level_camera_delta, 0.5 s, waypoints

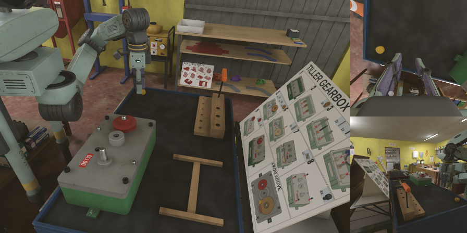R -120 392 742, 0 100 -1, 14 -1 -99, 34. Base. Camera 480, 3 58 81, 100 -6 0

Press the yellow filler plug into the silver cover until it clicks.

R502531588501487500500 B500500500
